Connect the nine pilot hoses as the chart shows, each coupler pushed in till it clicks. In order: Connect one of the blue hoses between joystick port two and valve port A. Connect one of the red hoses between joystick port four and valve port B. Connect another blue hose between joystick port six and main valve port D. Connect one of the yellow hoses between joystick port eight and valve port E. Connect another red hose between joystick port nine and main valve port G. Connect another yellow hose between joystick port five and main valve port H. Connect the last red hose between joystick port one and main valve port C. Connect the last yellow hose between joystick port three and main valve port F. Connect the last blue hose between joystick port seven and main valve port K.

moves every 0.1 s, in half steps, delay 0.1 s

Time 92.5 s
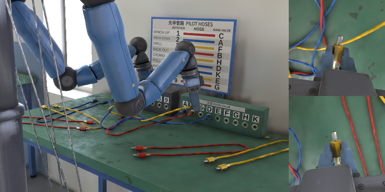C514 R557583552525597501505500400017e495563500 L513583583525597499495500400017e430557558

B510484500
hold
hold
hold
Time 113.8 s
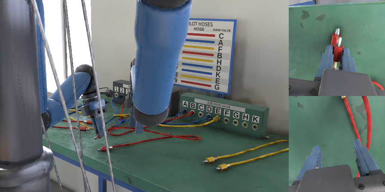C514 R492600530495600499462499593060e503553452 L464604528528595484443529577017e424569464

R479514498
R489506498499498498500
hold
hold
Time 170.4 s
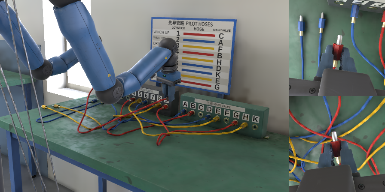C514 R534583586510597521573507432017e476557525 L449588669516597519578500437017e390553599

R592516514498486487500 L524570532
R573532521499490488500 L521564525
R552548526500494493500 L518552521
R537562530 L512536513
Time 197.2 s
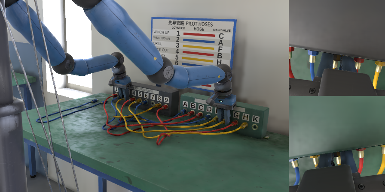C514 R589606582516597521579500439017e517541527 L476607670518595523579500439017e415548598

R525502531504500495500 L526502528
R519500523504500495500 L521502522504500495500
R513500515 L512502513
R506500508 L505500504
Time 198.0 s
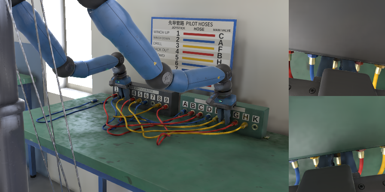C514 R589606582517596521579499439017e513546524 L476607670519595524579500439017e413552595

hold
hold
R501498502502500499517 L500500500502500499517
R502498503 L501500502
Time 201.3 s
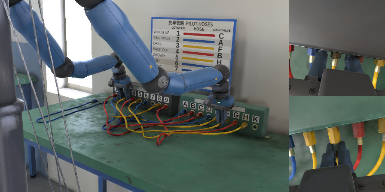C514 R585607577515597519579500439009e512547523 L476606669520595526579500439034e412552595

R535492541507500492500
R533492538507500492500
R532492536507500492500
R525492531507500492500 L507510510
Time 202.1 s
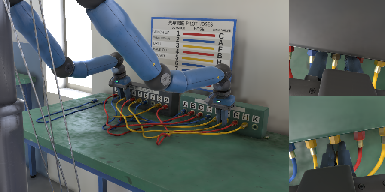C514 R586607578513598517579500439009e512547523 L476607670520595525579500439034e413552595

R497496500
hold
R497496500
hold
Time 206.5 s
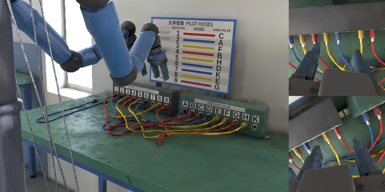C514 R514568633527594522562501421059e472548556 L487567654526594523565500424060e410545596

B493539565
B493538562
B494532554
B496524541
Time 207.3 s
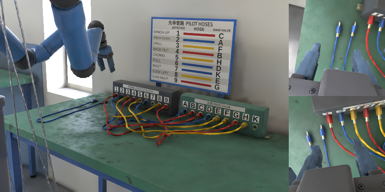C514 R454567666522594527580499440059e440548578 L422567679521594528582499443060e370545603

hold
hold
hold
L494498500
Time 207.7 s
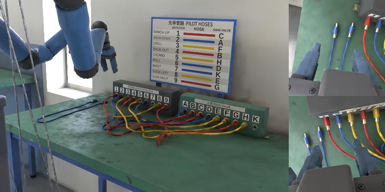C514 R456568666521594528580500439059e440548578 L425567679520594528582500443060e370545603

hold
hold
hold
hold
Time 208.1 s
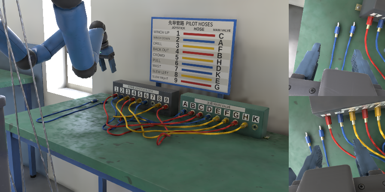C514 R455568666521594527580500440059e440548578 L424567679520594528582500443060e370545603

R498510499e500512500 L498510499e500512500
R498526499e500528500 L498526501e500528500
R498542501e500540500 L498542501e500540500
R501550502e499544498 L500550500e498544499
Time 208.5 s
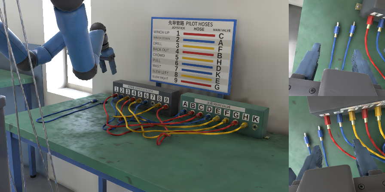C514 R455572665521594528580500440059e440554578 L424571679520594528582500443060e370550603

R502550499e499544496 L502552499e497544497
R502544499e499542498 L502542499e500540500
R499536498e500540500 L499536498e501540502
R498526499e499536504 L498526499e503538503
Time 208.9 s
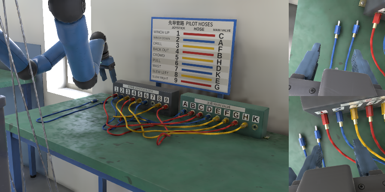C514 R456583666521594527580500440059e440563577 L424582679520594528582500443060e370560602

Re499522504 Le503522503
L500500500
hold
hold
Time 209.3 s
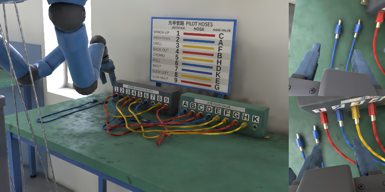C514 R455585666521594527580500440059e440566578 L424584679520594528582500443060e370563603

hold
L503508503500500500474
L504516507
L509528510
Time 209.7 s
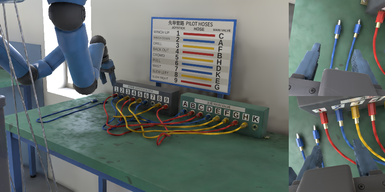C514 R455585666521594528580500440059e440566578 L424586679520594528582500443060e370562603

L514542513500502500500
L518554518
L519558522
L518558520502502499500
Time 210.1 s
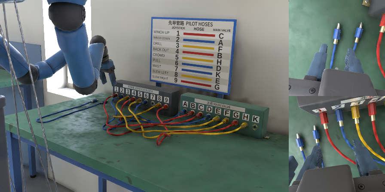C514 R455585666521594528580500440059e440566578 L427596683520594528582500442034e371561604

L518558518
L512554513500502500500
L507548510
L504540505
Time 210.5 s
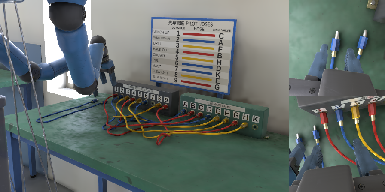C514 R455585666521594528580500440059e440566578 L431609686520594527581500441034e372559606

L502532499
L499522498
L500514500
hold
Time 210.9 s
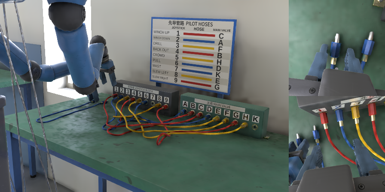C514 R455585666521594528580500440059e440566578 L431615687520594528581500441034e372559606

L500500500
L500500500500500500466
hold
hold
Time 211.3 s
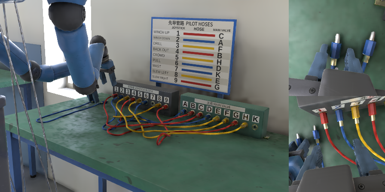C514 R455585666521594528580500440059e440566578 L431616687520594528581500441034e372559606

hold
hold
hold
hold
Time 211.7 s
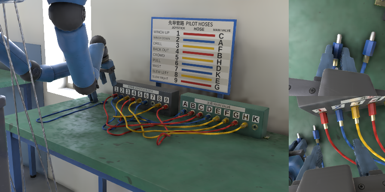C514 R455585666521594528580500440059e440566578 L431616687520594528581500441017e372559606

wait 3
L498500499
hold
hold
R500500500
hold
hold
R492496500 L498494501499500496500
R480494504 L496488501495500491500
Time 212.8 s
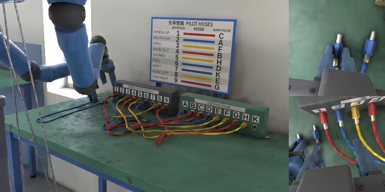C514 R455585666521594527580500440059e440566578 L431616687521594527581499441017e372559605

R463492509500502500500 L495482504486500481500
R445492512 L491480507479500471500
R435498513500502500500 L486480510472500462500
R435504513 L486484508469502459500
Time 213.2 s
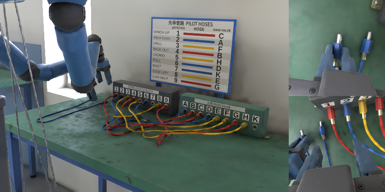C514 R446584668521594527579500439059e435564580 L429612688537592516579478443017e366558610

R451506510500502500500 L490488507475502465500
R469508507 L493490506483500478500
R486506502 L498494501490500488500
hold
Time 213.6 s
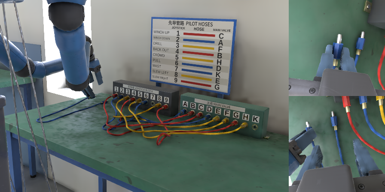C514 R436585670522594527578500438059e431563581 L427610690557582501571452448017e362555616

hold
hold
hold
hold
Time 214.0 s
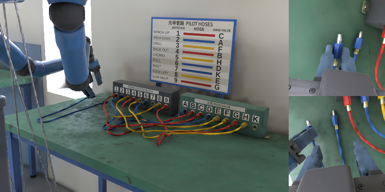C514 R436585670522594527578500438059e431563581 L427610689557582501570451448017e362555616

hold
R498500501
hold
hold
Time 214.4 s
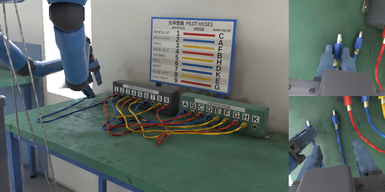C514 R436585670522594527578500438059e431563581 L427610689557582501570451448017e362555616

hold
R502504501500500500474
R506514507
R513528515
R519540522
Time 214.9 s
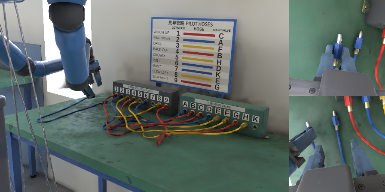C514 R437589672522594527578500438037e432562582 L427610689557582501570451448017e362555616

R522552527
R523558531
R525560530
R522558527
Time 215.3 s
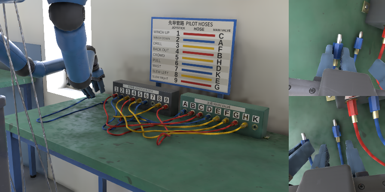C514 R442602678522594526578500438033e434560584 L427610689557582501570451448017e362555616

R516552520
R512546513
R506540507
R501532502
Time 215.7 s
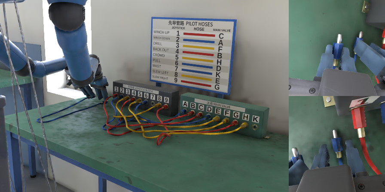C514 R445613682522594527578500438033e435558586 L427610689557582501570451448017e362555616

R500522500
R500512500
R499506498
hold
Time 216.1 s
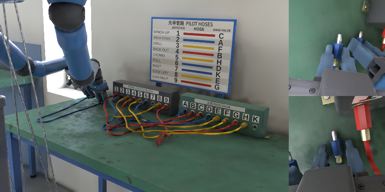C514 R445616682522594527578500438033e435558586 L427610689557582501570451448017e362555616

hold
R500500500500500500466
hold
hold
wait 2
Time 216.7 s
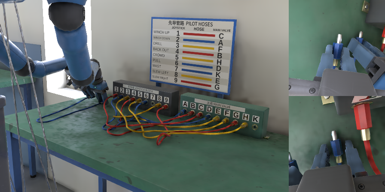C514 R445616682521594527578500438019e435558586 L427610689557582501570451448017e362555616

hold
hold
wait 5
R498500494 L494492502
R495500489 L485482504
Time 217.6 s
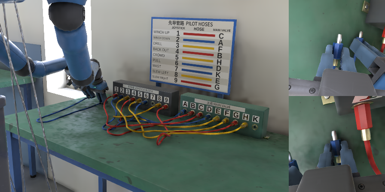C514 R445616681522594527578500438017e435559586 L427609689557582501570451448017e362555616

R486496481 L471464508
R481490476 L460450512
R481470478 L459444508501498502500
R484450480 L463448502503498503500
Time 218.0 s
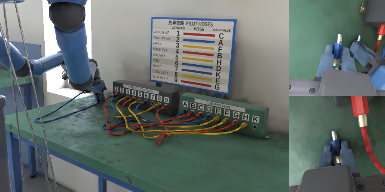C514 R442613677522594527578500438017e434563581 L419599692557582502571452449017e358557616

R490428488 L477462494504498505500
R498414494 L490476488504496505500
R503408497 L499484484504494507500
R509412493498498501500 L502490479505492509500
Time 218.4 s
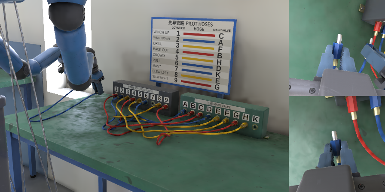C514 R441596675521594527578500438017e433562582 L416593689553585506575457449017e357560613

R527426484500496500500 L504490478507492509500
R546444470500496500500 L504490478505494509500
R566468456500494500500 L506490477505494509500
R581486448500492500500 L506490477505494509500
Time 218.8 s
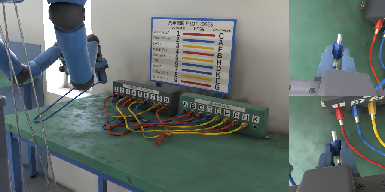C514 R450583669520594528581500441017e438563581 L417591685546588513580464452017e359564608

R589496441498492501500 L504490478505494509500
R591498440498490501500 L504490478505494509500
R591500440499490498500 L504490478505494509500
R591500440499492498500 L504490478505494509500
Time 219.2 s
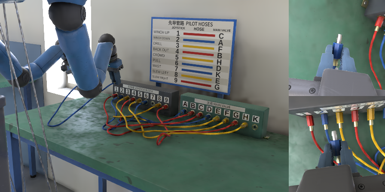C514 R470582656518594529585500447017e447570572 L418589680539590518585472455017e361566603

R591498440500492500500 L502490479505492509500
R591498440500490500500 L504490478505494509500
R591500440500490500500 L504488478505494509500
R591500440500492500500 L504488476505492509500
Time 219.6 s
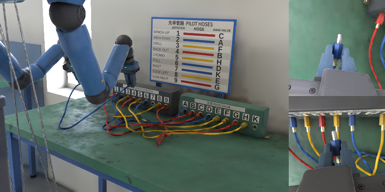C514 R491582643516594531588501453017e456573564 L419587675532592524589480458017e363568600

R591498440500492500500 L502490479503494510500
R589498441499490498500 L502490479503494510500
R589500441499490498500 L502488479505494509500
R591500440500492500500 L504490476503494510500
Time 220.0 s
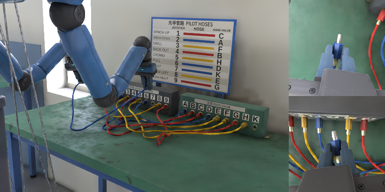C514 R511582629514594532592500460017e465574558 L419585670524593528592488463017e365569597

R591498440500492500500 L504490478503494510500
R591498440499490498500 L502488479503492510500
R587498442499490498500 L502490479503494510500
R580498446500492500500 L503490480502494508500
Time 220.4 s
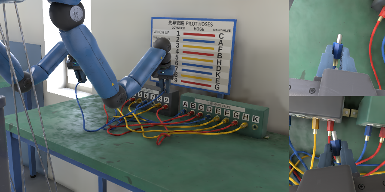C514 R531582616511594533594500467017e474572553 L420582665516594531594495467017e368569594

R566498456500494500500 L501492483502496508500
R547498470499496498500 L501494487502498506500
R524498483 L500496494501498502500
R509500493 L499498498
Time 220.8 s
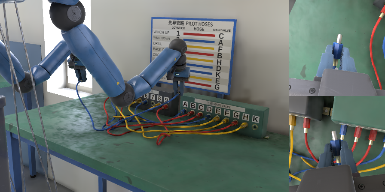C514 R542582609511594534595500470017e480570551 L420581663511594533595499470017e369569593

R502498499498500501500
R500498500
hold
hold
hold
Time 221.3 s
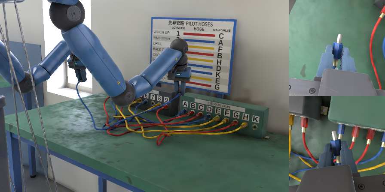C514 R543582609510594533595500470017e481569551 L420581663511594533595499470017e369569593

B500497495
B501489482
B502479466
B502469451
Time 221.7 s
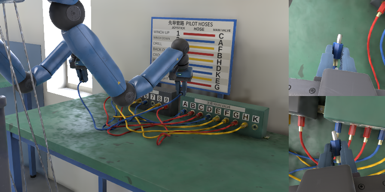C514 R547581603512594532594499466017e487569544 L427581661513594532594498466017e378569592

B502462441
B503459436
B503460436
B502464442
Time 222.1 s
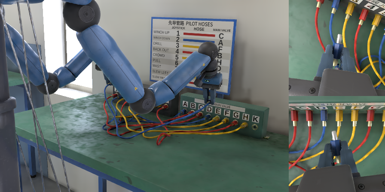C514 R578583565517594530586500450017e507569519 L471581644518594529586499450017e409569587

B501471453
B501481468
B500492484
hold
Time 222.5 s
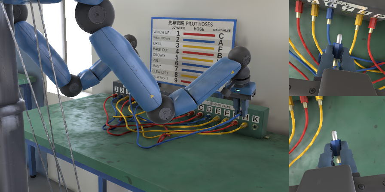C514 R594583536520594528579501439017e515569503 L498581628521594527579500439017e425569580

hold
hold
hold
hold
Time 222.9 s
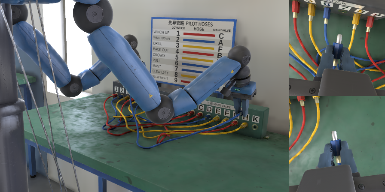C514 R592582537521594527579500439017e515569503 L496581630522594526579499439017e425569581

hold
hold
hold
hold
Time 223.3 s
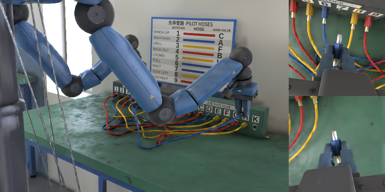C514 R593582536521594527579500439017e515569503 L497581628522594527579499439017e425569581

hold
hold
hold
R508500507
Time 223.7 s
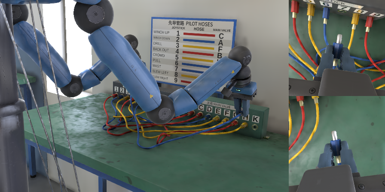C514 R593582536521594527579500439017e515569503 L497581629522594527579499439017e425569581

R515500521 L500500500
R527502537 L501504502
R538510549 L504510505
R543526555 L510526510
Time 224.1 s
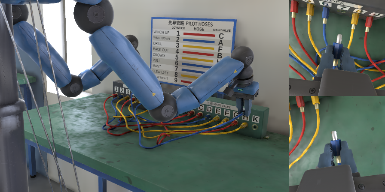C514 R598583542521594527579500439017e519565507 L497582629522594527579499439017e425569581

R541542552 L516542518
R535556544 L521556525
R528566534 L523566528
R521566529 L523566528
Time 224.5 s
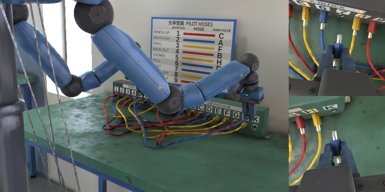C514 R606594553520594527579500439017e522561511 L501593634521594527579499439017e425569582

R518558524 L519556526
R513542518 L513540518
R507526510 L507526510
R502510503 L502510503
